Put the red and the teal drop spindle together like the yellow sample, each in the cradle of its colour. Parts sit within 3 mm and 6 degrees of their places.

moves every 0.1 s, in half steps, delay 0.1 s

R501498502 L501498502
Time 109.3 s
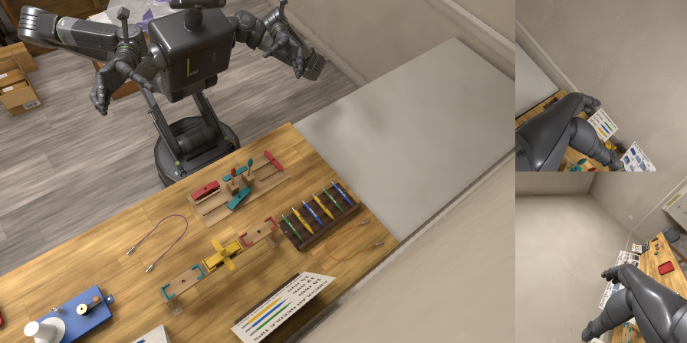C559 R438656387558496419419493442096t515488623i521606624m504606625r487607622l472604602e358675463 L538684456459498409409496541096t515512623i521394624m504394625r487393622l472396602e582745522

Rm500498500
Ri498500500m500481499r500489501l500498501
Ri496500500m500456485r500458494l502476507
Ri495500500m502445462r502437467l506446496
Rm502460457r503450448l507439468
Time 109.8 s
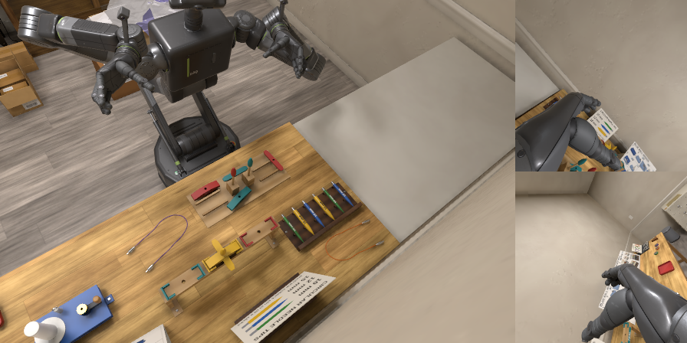C559 R438656388558496419419493442091t515488623i519605624m504583622r487589622l472597606e359675463 L538684456459498409409496541096t515512623i521394624m504394625r487393622l472396602e582745522

Ri498500500m502483469l505462455
Rl501489465
Rm500499494l500500486
Rm500500496r500501495l501500495
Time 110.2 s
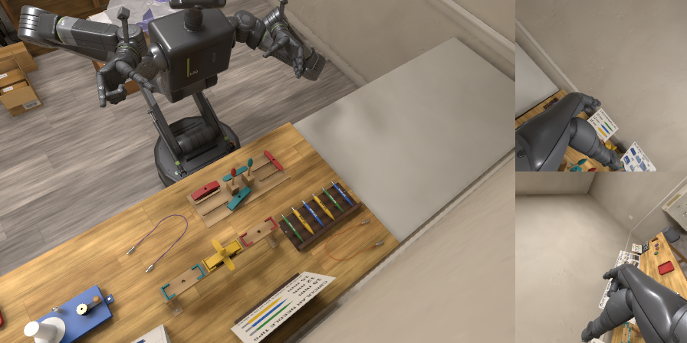C559 R438656388558496419419493442072t515488623i516605624m506544579r490539571l479538566e359675463 L538684456459498409409496541096t515512623i521394624m504394625r487393622l472396602e582745522

R500494502l501501497 L500494502
R497484503r500500498l501500498e497486505 L497484503e488498489
R496470507498500500500r500500499l500501499e498468510 L497472505498500500500e478492487
R496458507e498452510 L499460506e475484492
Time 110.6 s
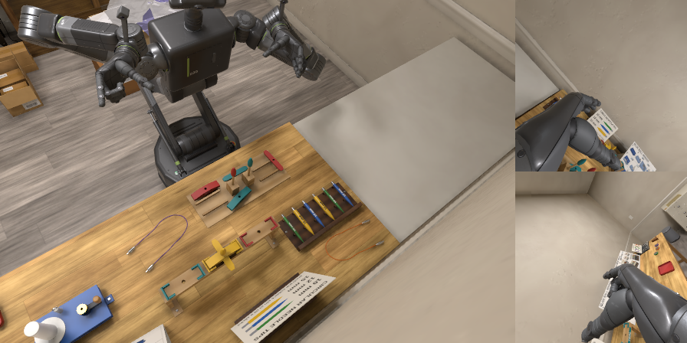C559 R438655388558496419419493442072t515488623i515605624m506544575r490540567l479538560e358674463 L538682456459498409409496541096t515512623i521394624m504394625r487393622l472396602e581744521

R499450506e500446510 L499452504e475474492
R501442504e504440511 L501442502e474462488
R501446502e504442511 L500446502e478464491
R502454500e502446509 L502454500e480468499
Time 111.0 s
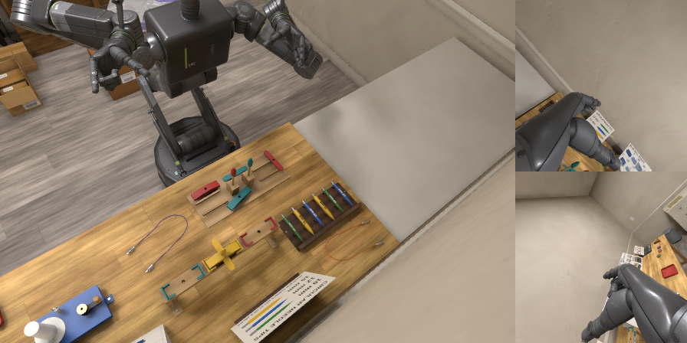C559 R437644389558495419419493442072t515488623i515606624m506544575r490540566l479539560e358663466 L538672457459498409409497541096t515512623i521394624m504394625r487393622l472396602e576738519

R502458500e501448504 L502458500e483470502
R502456500e501448504 L502458500e483470502
R502456500e501448504 L502456500e484468500
R502460499e501450504 L502460500e483470502
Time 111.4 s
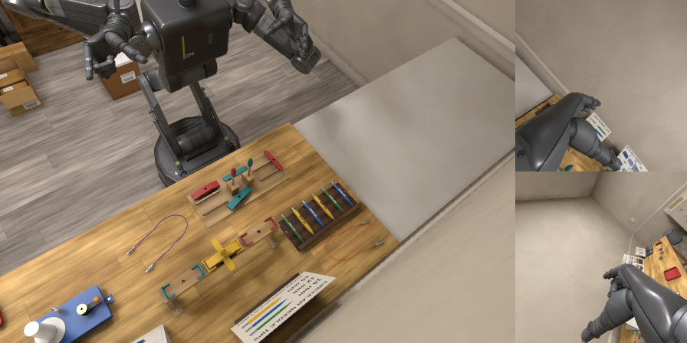C559 R437635389558495419419493442072t515488623i515606624m506544575r490540566l479539560e358652467 L537663457459498409409496541096t515512623i521394624m504394625r487393622l472396602e572731518

R502458499e501450504 L502460500e484468500
R502458499e501452502 L502460499e484468498
R504456501e501452502 L502458499e484466498
R504460501e501452502 L502460499e484468498
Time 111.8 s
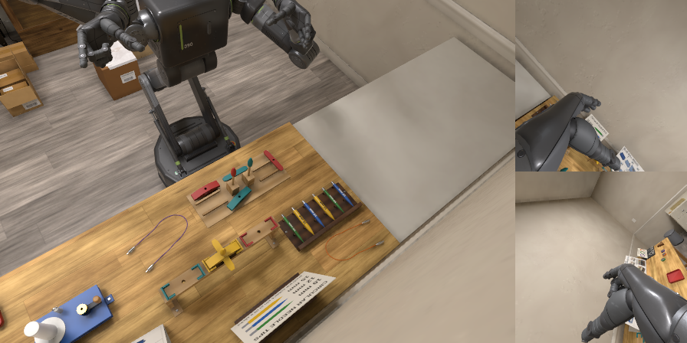C559 R437625388558495419419493442072t515488623i515606624m506544575r490540566l479539560e359639468 L538653457459498409409496541096t515512623i521394624m504394625r487393622l472396602e568723518

R502460500e501452502 L502460500e484468496
R502460499e501452502 L504460501e484468496
R502460499e502454500 L504460499e483468494
R504460499e502454500 L502460499502500500500e480470489
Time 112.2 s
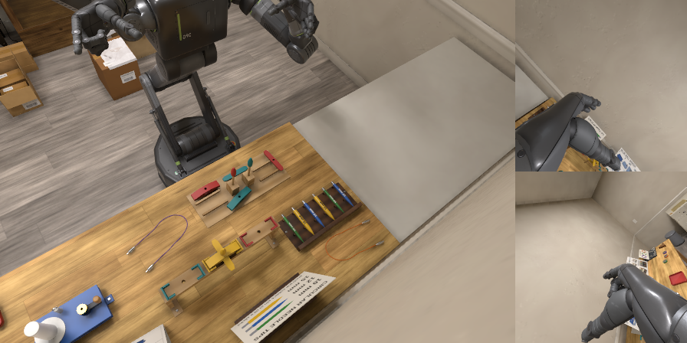C559 R437618388558495419419493442072t515488623i515606624m506544575r490540566l479539560e359631469 L538645457459498409409496541096t515512623i521394624m504394625r487393622l472396602e565718518

R504462499502500500500e500456498 L502466499e480474491
R502472500e499462498 L502476500e479484495
R502486500 L502486500e480496491
Le486502489
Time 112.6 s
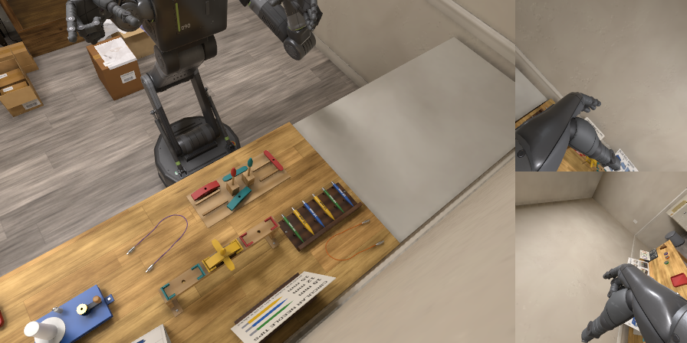C559 R437611388558496419419493442072t515488623i515606624m506544575r490540566l479539560e359622468 L538639456459499409409496541096t515512623i521394624m504394625r487393622l472396602e561713516

hold
hold
hold
hold
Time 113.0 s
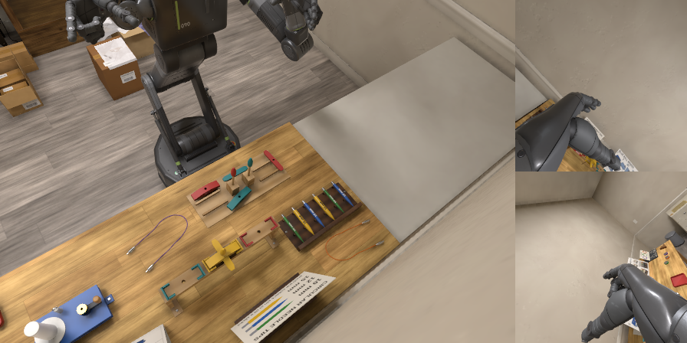C559 R437611387558496419419493442072t515488623i515606624m506544575r490540566l479539560e359622468 L538638456459499409409496541096t515512623i521394624m504394625r487393622l472396602e560713515

B500499500
B501494503
B504486508
B507476513
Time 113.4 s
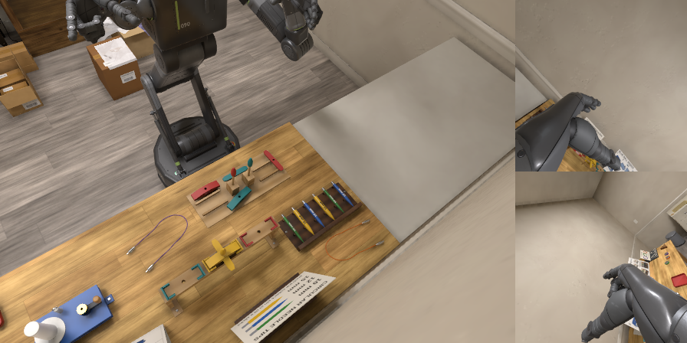C559 R438610387559496419419493442072t515488623i515606624m506544575r490540566l479539560e359622467 L538638456460498408408496540096t515512623i521394624m504394625r487393622l472396602e559713514

B510468517
B512460522
B514453526
B515448528
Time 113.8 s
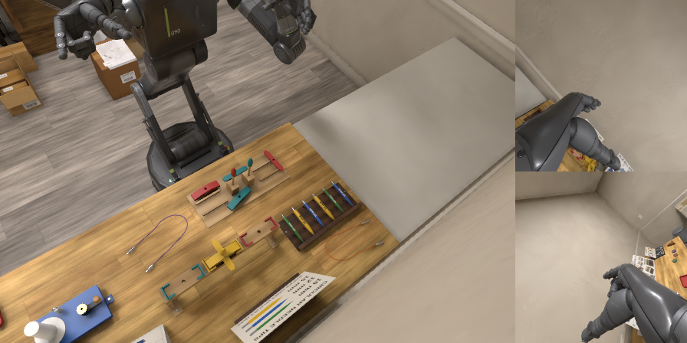C559 R436610374563496423423493437072t515488623i515606624m506544575r490540566l479539560e354622452 L532638448465498406406496535096t515512623i521394624m504394625r487393622l472396602e551713508

B516444530
B517442531
B517442532
B517444531
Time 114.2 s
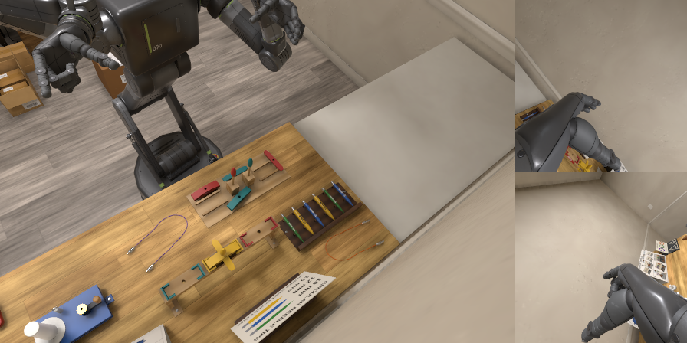C559 R435610352570496429429493430072t515488623i515606624m506544575r490540566l479539560e346621423 L524638435474498403404496526096t515512623i521394624m504394625r487393622l472396602e538713498

B516447530
B515450527
B513456524
B510464520
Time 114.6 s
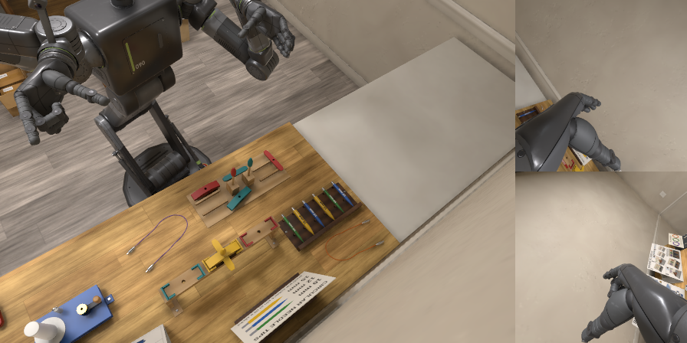C559 R436611332576496435435493424072t515488623i515606624m506544575r490540566l479539560e342621395 L518638422482499402402496518096t515512623i521394624m504394625r487393622l472396602e526713486

B508472515
B505481510
B503490505
hold
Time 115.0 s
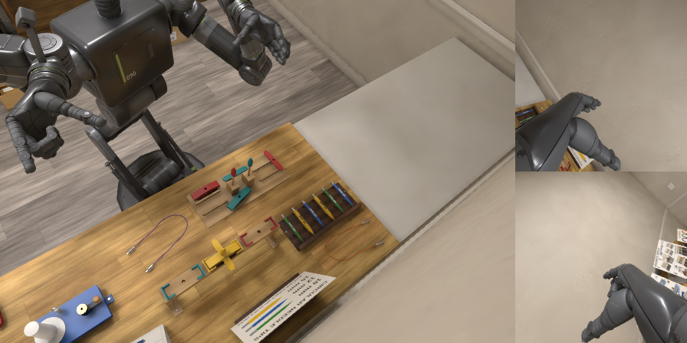C559 R438611322579496438438493422072t515488623i515606624m506544575r490540566l479539560e341621379 L515638416487499401401496513096t515512623i521394624m504394625r487393622l472396602e520713479

hold
hold
hold
hold
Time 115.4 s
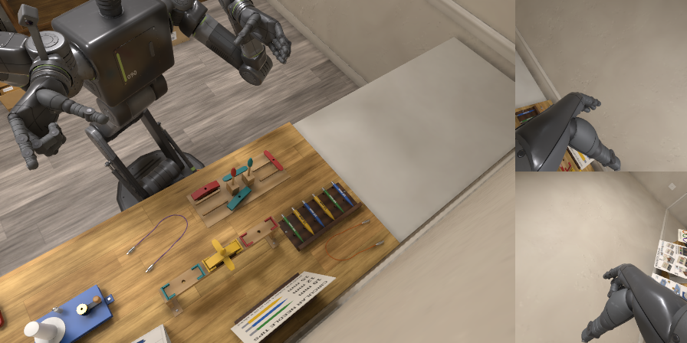C559 R438610323579496438438493422072t515488623i515606624m506544575r490540566l479539560e341621378 L516638417487498401401496513096t515512623i521394624m504394625r487393622l472396602e520713479

hold
hold
hold
hold
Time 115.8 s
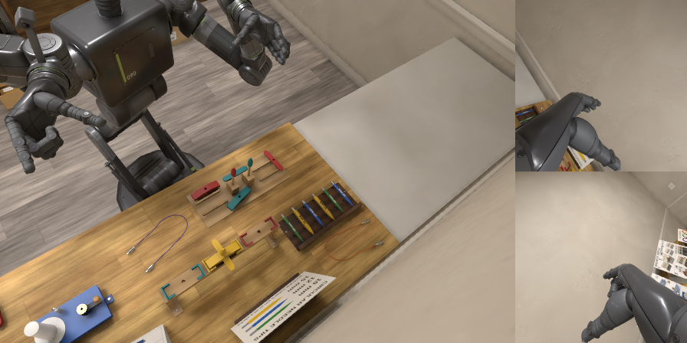C559 R438611322579496438438493422072t515488623i515606624m506544575r490540566l479539560e340622378 L515638416487499401401496513096t515512623i521394624m504394625r487393622l472396602e520713479

R502500504
R502512497505498498500
R505530487514494496500
R510552478525490493500e493522480
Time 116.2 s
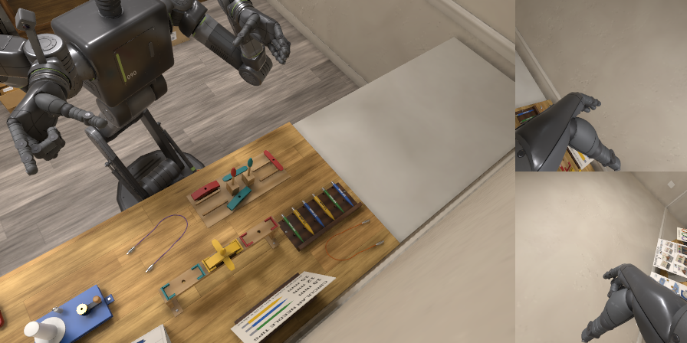C559 R438612322579497439439496421072t515488623i515606624m506544575r490540566l479539560e340622377 L515638416487498401401496513096t515512623i521394624m504394625r487393622l472396602e520713479

R515576474534486489500e490530473
R518598473545482486500e487540465
R522616478554478482500e484552459
R527632485562476475500e484562454
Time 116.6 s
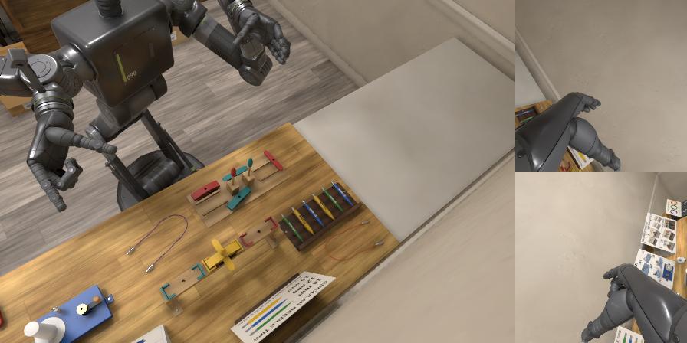C559 R441630316586506449449523417072t515488623i515606624m506544575r490540566l479539560e339628372 L515638416487499401401496513096t515512623i521394624m504394625r487393622l472396602e520713478

R533644498571476469500e485574453
R539648513578476464500e485584453
R542650531587476460500e487596454
R544638548592478456500e489602459
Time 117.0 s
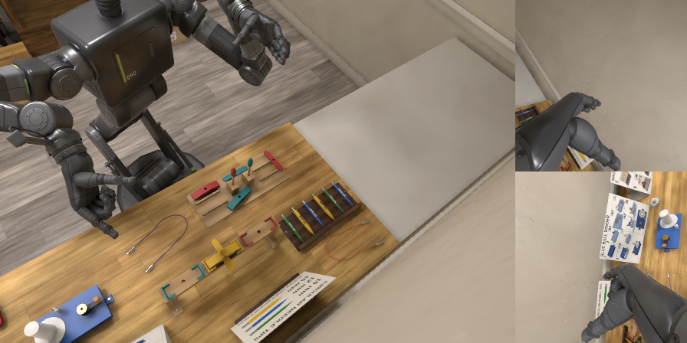C559 R449661317595506469474573437072t515488623i515606624m506544575r490540566l479539560e336643362 L515638416487499401401496513096t515512623i521394624m504394625r487393622l472396602e520713479

R547628563597482451500e493610464
R548614573601486447500e496620470
R548598578608492444500e497630477
R544578576612498444500e507630488
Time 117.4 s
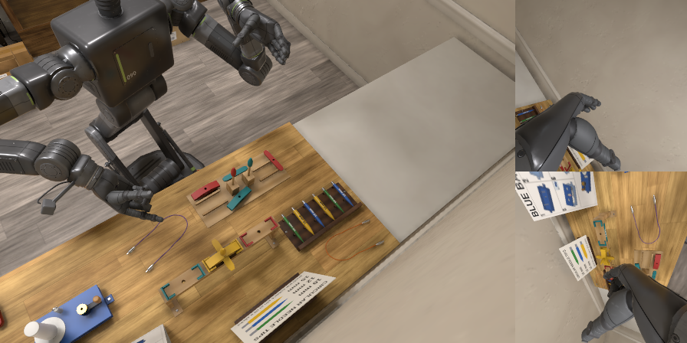C559 R459687331597489479511599501072t515488623i515606624m506544575r490540566l479539560e334666354 L515638416487499401401496513096t515512623i521394624m504394625r487393622l472396602e520713479

R540564571614502445500e510632499
R536554562614506450500e511630509
R531550550612512453500e515626518
R527546541609514458500e519620527
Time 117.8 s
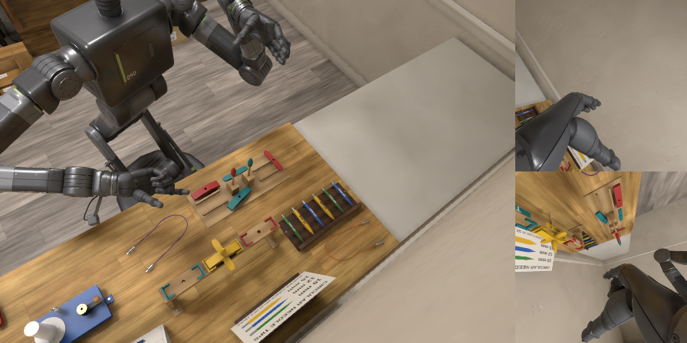C559 R466700343589478460545557569072t515488623i515606624m506544575r490540566l479539560e335693353 L515638416487499401401496513096t515512623i521394624m504394625r487393622l472396602e520713479

R523548536606516463500
R520550530600518469500
R518554529594518475500
R516554528587516480500
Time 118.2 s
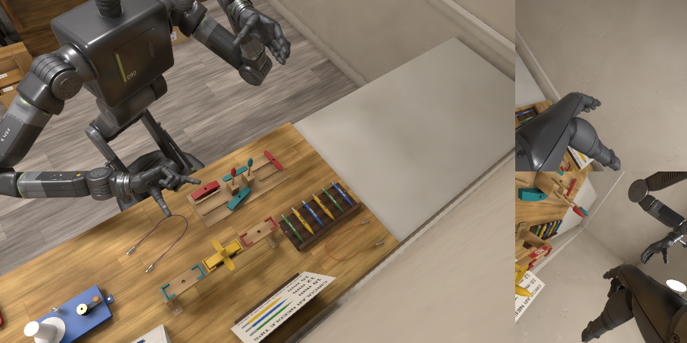C559 R470712349579497438560483578072t515488623i515606624m506544575r490540566l479539560e339716360 L515638416487499401401496513096t515512623i521394624m504394625r487393622l472396602e520713479

R515552527578514484500
R512552527569512488500
R510544527557510493500
R510536527547508494500
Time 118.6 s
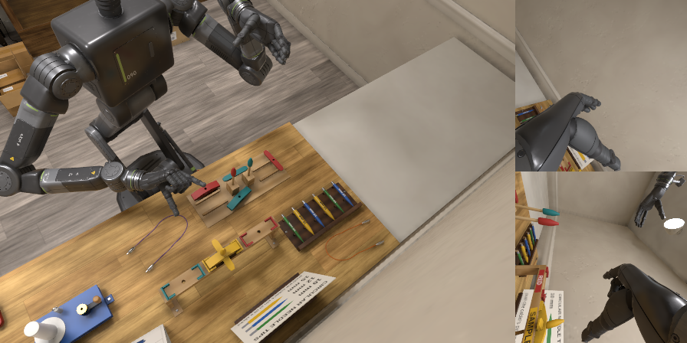C559 R473724354573525437563440550072t515488623i515606624m506544575r490540566l479539560e344731369 L515638416487499401401496513096t515512623i521394624m504394625r487393622l472396602e520713479

R509528521534506496500
R506520515524504498500
R502510508512502500500
hold
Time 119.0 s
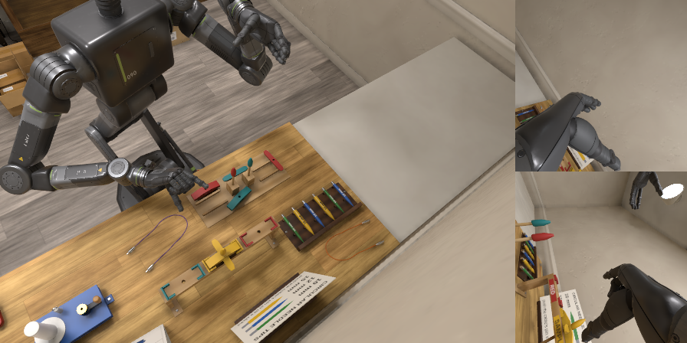C559 R474730358572538441563429532072t515488623i515606624m506544575r490540566l479539560e346738374 L515638416487498401401496513096t515512623i521394624m504394625r487393622l472396602e520713479

hold
R499498502500500500500
hold
Rt500502500i500499500
R502500504506504506500t500507502i500493502
R503504506513510514500t500512501i500489501
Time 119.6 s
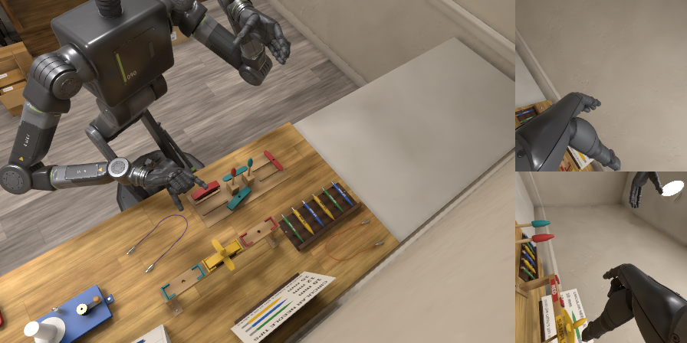C559 R474730359571539442564429531070t515489623i515604624m506544575r490540566l479539560e346738375 L515638416487498401401496513096t515512623i521394624m504394625r487393622l472396602e520713479

R502516513522516522500t500515501i500485501
R503532520530522528500i500488500
R504540530538526531500t500510500i500488500
R505542535542526528500t500511500i500488500
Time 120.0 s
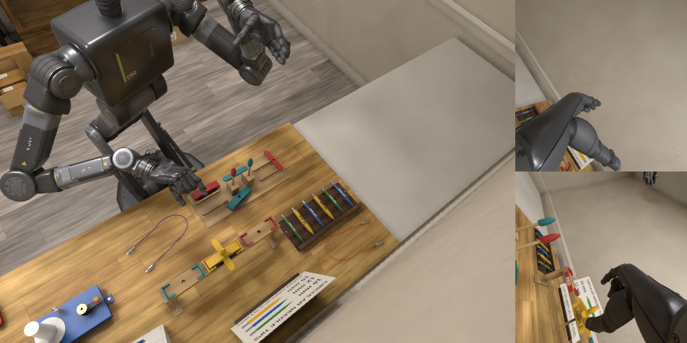C559 R474736361555560442578438510046t515505625i515588625m506544575r490540566l479539560e351735368 L515638416487499401401496513096t515512623i521394624m504394625r487393622l472396602e520713479

R505544540545526526500t500511500i500488500
R507544541547528522500t500510500i500495500
R507542541549528519500t500508500i500495500
R507542541551528515500t500504499i500492499m500500499r500500499l500500499
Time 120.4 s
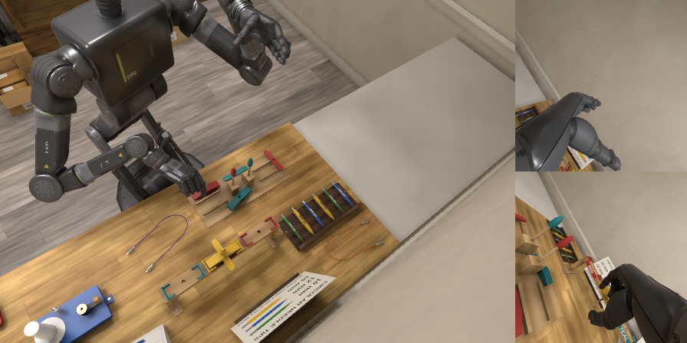C559 R474746370533584458586454476027t515517625i516576626m506544575r490540566l479539560e365743372 L515638416487499401401496513096t515512623i521394624m504394625r487393622l472396602e520713479

R507542541552528509500t500499500i500499500
R507542541551528504500t500502500i500498500
R507542541551528499500t501515497i501487497m500500498r500500498l500500499
R508540539551528495500t500501500i500499500m500500501r500500501l500500501
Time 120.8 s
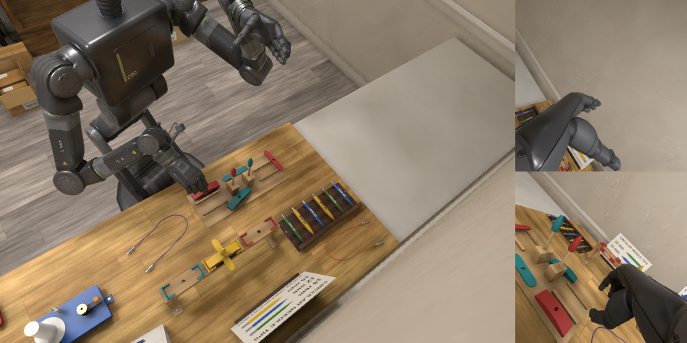C559 R475756380522597487580475446022t515521625i516572625m506544574r490540565l479539559e376752383 L516638416487498401401496513096t515512623i521394624m504394625r487393622l472396602e520713479

R507540536549528491500t500498500i499504500m500500501r500500501l500500501
R507538532545526489500
R507534525537522487500
R506530517530518487500
